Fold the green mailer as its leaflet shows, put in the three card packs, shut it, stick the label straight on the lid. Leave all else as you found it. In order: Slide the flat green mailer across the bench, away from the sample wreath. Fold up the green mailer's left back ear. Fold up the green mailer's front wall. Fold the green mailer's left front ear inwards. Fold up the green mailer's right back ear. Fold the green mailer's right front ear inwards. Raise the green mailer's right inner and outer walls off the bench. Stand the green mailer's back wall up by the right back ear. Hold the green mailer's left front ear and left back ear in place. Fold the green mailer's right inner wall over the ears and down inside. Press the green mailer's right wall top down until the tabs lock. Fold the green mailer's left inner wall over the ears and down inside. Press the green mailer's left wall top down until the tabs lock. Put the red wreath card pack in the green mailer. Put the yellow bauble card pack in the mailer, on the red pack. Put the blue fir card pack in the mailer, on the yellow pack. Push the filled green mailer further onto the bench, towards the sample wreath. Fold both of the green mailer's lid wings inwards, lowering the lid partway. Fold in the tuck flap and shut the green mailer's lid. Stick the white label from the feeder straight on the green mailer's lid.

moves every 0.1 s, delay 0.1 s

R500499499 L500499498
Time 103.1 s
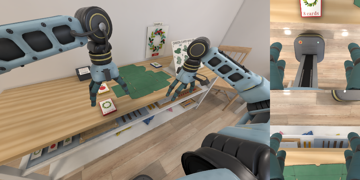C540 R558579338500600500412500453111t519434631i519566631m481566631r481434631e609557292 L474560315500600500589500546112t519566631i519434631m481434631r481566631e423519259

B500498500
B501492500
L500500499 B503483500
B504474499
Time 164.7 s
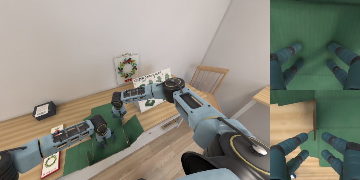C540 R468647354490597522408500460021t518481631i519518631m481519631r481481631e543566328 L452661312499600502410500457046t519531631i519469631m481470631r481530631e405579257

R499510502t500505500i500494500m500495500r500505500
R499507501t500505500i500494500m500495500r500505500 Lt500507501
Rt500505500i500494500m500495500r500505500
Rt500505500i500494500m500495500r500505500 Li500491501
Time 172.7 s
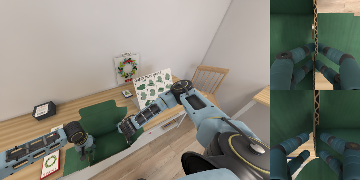C540 R479648330478584550408500460018t518483631i519517631m481517631r481482631e555568326 L431655298500600501408500460000t519508630i519495630m481493630r481505630e388573240

R505474487t500477500i500524500m500524500r500476500 L501504497511500505500
R508473486499500499500 L501506497512500505500
R521474485493500497500 L501507497512500505500
R536476483486500494500m500504500 L501508496512500505500
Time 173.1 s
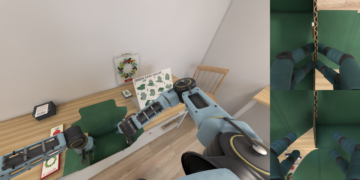C540 R480641327478584550408500460064t518459631i519539631m481539631r481460631e557565327 L431655298495599512408500460000t518508630i519495630m481493630r481505630e386573238

R547479487483500493500e551477490 L502509496512500505500m500528481r500472481
R552483493483500495500 L502510496512500506500
R554489503485500500500 L501510496512500506500
R554494512488500504500 L501510496512500505500i500531478m500529480r500471479e501507496
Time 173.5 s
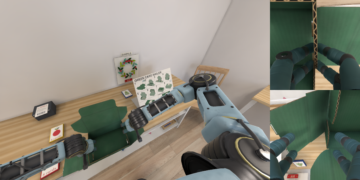C540 R495633322484592535409499460068t518457631i519542631m481543631r481457631e574558323 L431656298488596527408500460000t518508630i519495630m481493630r481505630e385575235

R555497519490500506500 L501511496511500505500
R554498521492500507500 L501510496511500505500
R554499522492500507500 L501509496
R551501520492500508500
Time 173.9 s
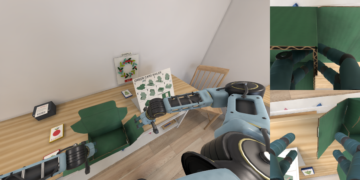C540 R514631327477595521409487460069t518457631i519543631m481543631r481457631e599557306 L431658298482590540408500460000t518507630i519495630m481493630r481505630e385577234

R539513516492499510500
R525528510492499512500
R510545503492500514500
R500552499493500515500
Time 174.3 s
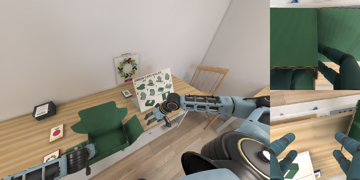C540 R528636333465593511412472461069t518457631i519543631m481543631r481457631e609559290 L431658298481588543408500460000t518507630i519495630m481493630r481505630e385578234

R497540497496500511500
R498520498
R499505498500500502500
hold
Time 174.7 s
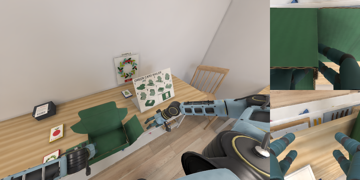C540 R528650333452587505417457464069t518457631i519543631m481543631r481457631e608560294 L431658298481588543408500460000t518508630i519495630m481493630r481505630e385578233

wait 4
Lr500472481
R498499499
hold
hold
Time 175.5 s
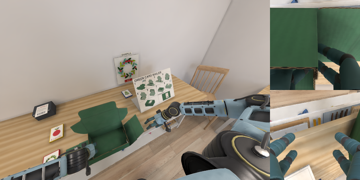C540 R528650333451587505418456464069t518457631i519543631m481543631r481457631e607560294 L431658298481588543408500460000t518507630i519495630m481493630r481505630e385578233

hold
L500506497502500500500
L500506496503500501500
L500506496505500502500
L500506496504500502500
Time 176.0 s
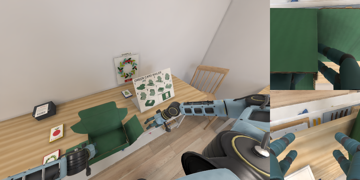C540 R528650333451587505418456464069t518457631i519543631m481543631r481457631e607560294 L431658298480587546408500460000t518507630i519495630m481493630r481505630e385579233

L501506497503500501500
hold
L500505497
hold
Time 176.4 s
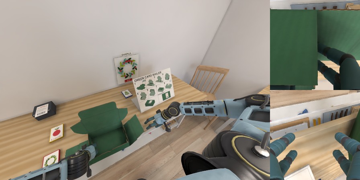C540 R528650333451587505418456464069t518457631i519543631m481543631r481457631e607560294 L431659298479584549408500460000t518508630i519495630m481493630r481505630e385580232

hold
R485502492
R470504485
R461504481
R462501482
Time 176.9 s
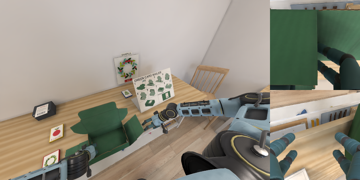C540 R522651330452587505418456464069t518457631i519543631m481543631r481457631e605560297 L431659298479584549408500460000t518508630i519495630m481493630r481505630e385580232

R468495483501500498500
R472489486502500496500
R475483488503500494500
R477481490503500494500
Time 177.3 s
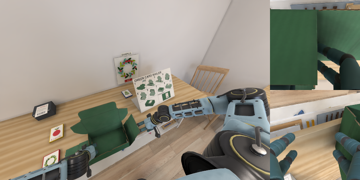C540 R511649325454589506416460463069t518457631i519543631m481543631r481457631e600561304 L431659298479585549408500460000t518508630i519495630m481493630r481505630e385580232

R478483490503500494500
R478487489502500495500
R478490489502500495500e477498520
R479492490502500495500t500501500i500499500m500499500r500502500
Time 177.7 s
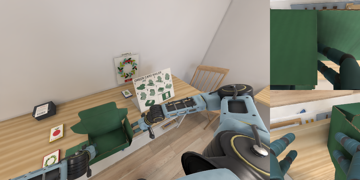C540 R503644322461592509414467462069t518457631i519543631m481543631r481457631e595561310 L431659298479585549408500460000t518508630i519495630m481493630r481505630e385580232

R481493492501500495500t501500500i500500499r500501500
R482493493500500496500i500499500
R483493495498499496500t500501500
R484494496498499496500i500499500r500501500
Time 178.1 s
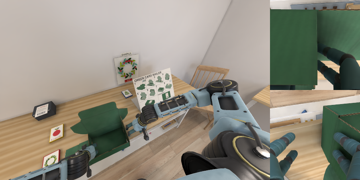C540 R497642319466594510412473462066t519458631i519540631m481542631r481458631e586561316 L431659298479585549408500460000t518508630i519495630m481493630r481505630e385580232

R485495497498499496500t500504500i500496500m500493500r500507500
R485496498498499496500i500502500m500497500r500504500
R484498498498499496500t500506500i500496500m500493500r500509500
R483499499498499495500t500504500i500505501m500499500r500503500
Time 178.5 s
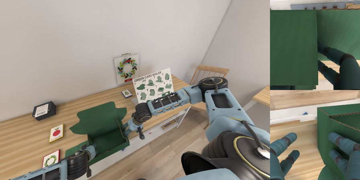C540 R492640318471596507411476461052t519461631i519530630m481535631r481462631e579560320 L431659298479584549408500460000t518508630i519495630m481493630r481505630e385580232

R482502499498499495500t500502500i500508501m500502500
R482504500499500494500i500508501m500502500r500501500
R483507499499500494500t500503500i500511502m500503501r500502500
R484508499499500494500t500505500i500508502m500499501r500504500
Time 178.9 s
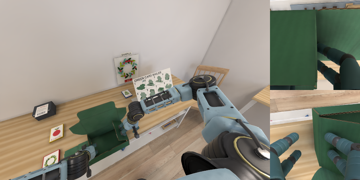C540 R487641319478597505410481461043t519464631i519524629m481532631r481465631e571560324 L431659298479584549408500460000t518508630i519496630m481493630r481505630e385580232

R487511499500500493500t500506499i500497500m500490499r500510499
R490512498501500492500t500513497i500483495m500477494r500521495
R492515498503500491500t500520494i500472490m500467488r500531489
R494517499503500491500t500500501i500507502m500504501r500497501
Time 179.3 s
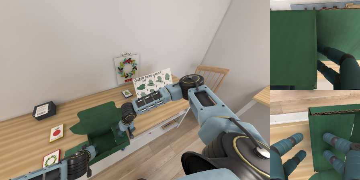C540 R483644318487599504409489460025t519476629i519517628m481519629r481480629e561561327 L431659298479584549408500460000t518508630i519495630m481493630r481505630e385580232

R495520499502500493500t500493503i500519506m500515504e475505502
R497523500501500495500t500489503i500525507r500479506 Lt501478488m500529481
R498530501t500496501i500520504r500477507
R498536501499500497500i500514502r500474509
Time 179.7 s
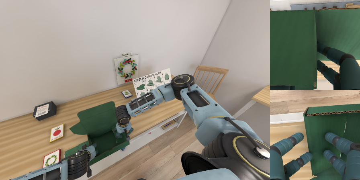C540 R480647319494599509408498460040t519472631i519529631m481526631r481488622e552562329 L431659299479584549408500460000t518508630i519495630m481493630r481505630e385580234

R499501503499500500500t500501500i500508501r500470513 L499501502
R499499503498500500500i500503500r500467515
Ri500499500r500466514
Ri500496500r500488504 L499502502
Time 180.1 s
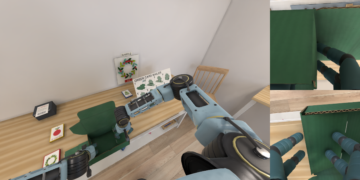C540 R481647319495599510408499461050t519472631i519538632m481528631r481461633e552562328 L431658298479585549408500460000t519508630i519495630m481493630r481505630e385580232

Ri500494500r500508499
Ri500493499r500514497
Ri500491499r500511497
Ri500490499r500506498
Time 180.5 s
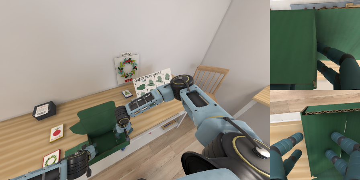C540 R481647319495599509408499461047t519472631i519536632m481528631r481468632e552562328 L431659298479585549408500460000t519508630i519495630m481493630r481505630e385580232

R501501500t500501500i500494499m500499500r500504499
R501503500500498499500i500494499
R501506501499497499500
R501507501498496498500
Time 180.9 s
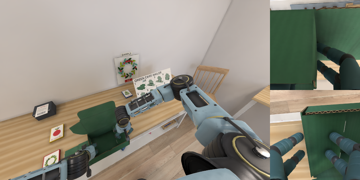C540 R481648319495600508408499460044t519473631i519533631m481528631r481472631e552562328 L431659298479585549408500460000t519508630i519495630m481493630r481505630e385580232

R502507502498496498500
R502507502i500495500
R501508501500498499500i500494500m500500501
R501509501i500494500
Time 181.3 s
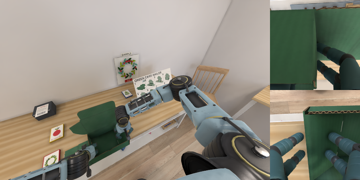C540 R481650320496600506410499456042t519473631i519531631m481527630r481473631e552563328 L431659298479585549408500460000t519508630i519495630m481493630r481505630e385580232

R501509501i500494500
R501508501i500495500
R500508500i500496500
R500508500500500500500
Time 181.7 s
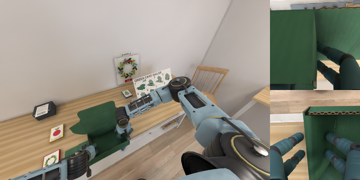C540 R481653320497600506410500456037t519473631i519526631m481527631r481473631e551565328 L431659298479585549408500460000t519508630i519495630m481493630r481505630e385580232

R500508500 Lt500479487r500473482
R501508501
R501508501
R500508501
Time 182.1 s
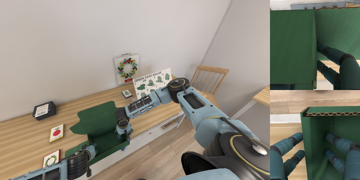C540 R481655320497600505410499456036t519473631i519526631m481527631r481473631e550566327 L431659298479585549408500460000t518507630i519495630m481493630r481505630e385580232

R500507501i500499500e495500500
R500507500
R500507500
R501507500i500499499
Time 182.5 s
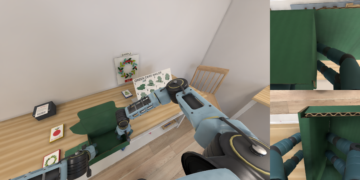C540 R481658320497600506410499456037t519473631i519526631m481527631r481473631e549567327 L431659298479585549408500460000t518507630i519495630m481493630r481505630e385580232

R501505500
hold
R500501500
Ri500499500
hold
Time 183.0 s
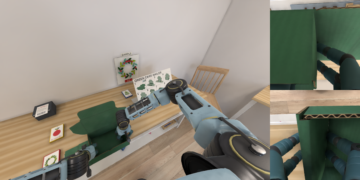C540 R480659320497600506410500456037t519473631i519527630m481527631r481473631e549567327 L431659298479585549408500460000t518507630i519495630m481493630r481505630e385580232

Rt500504500i500500501m500496500r500503500
R500501501t500505500i500501501m500494500r500505500
R499502502t500505500m500499499
R500502502t500505500m500500499r500505500
R502501502t500505500r500505500 Lt500479488i501532477m501529480r501473482
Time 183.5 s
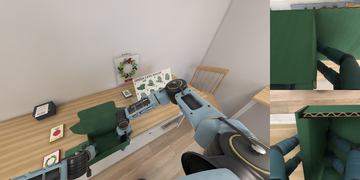C540 R480660321497600506410500456034t519477631i519528631m481526632r481477631e548568327 L431659298479585549408500460000t518507630i519495630m481493630r481505630e385580232

R503499501t500505500r500505500
R504499501t500505500m500499500r500505500
R504498501t500505500m500499500r500505500
R504498502t500506500m500499500r500505500
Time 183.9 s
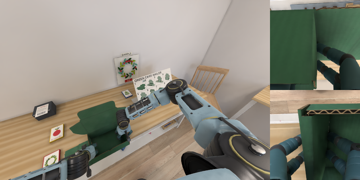C540 R481660321497600506410500456029t519483631i519529632m481528631r481482631e549568327 L431659298479585549408500460000t518507630i519495630m481493630r481505630e385580232

R503497501t500501500m500499500r500505500
R502497501r500505500
Rr500505500
Rr500505500
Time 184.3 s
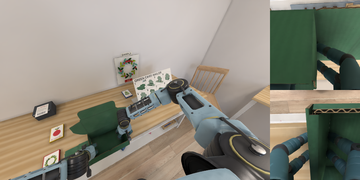C540 R482659322497600506410500456027t519486631i519530632m481529631r481487631e550567327 L431659298479585549408500460000t518507630i519495630m481493630r481505630e385580232

Rt500509497i500486497m500487497r500511496
R501500500t500518491i500472490m500472490r500523486
Rt500524487i500460482m500461482r500534476
Rt500521488i500461482m500462482
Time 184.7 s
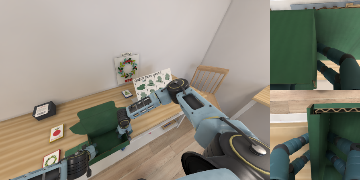C540 R482659322497600506410500456018t519491629i519526631m481525631r481491630e550567327 L431659298479585549408500460000t518507630i519495630m481493630r481505630e385580232

Ri500469485m500469485
Rt500516492i500475487m500474487r500527481
hold
Rt500514493i500478490m500477490r500524485
Rt500506497i500490496m500490496r500511494
Rt500499500i500501500m500501500r500499500 Li501532477m501529481r501473483
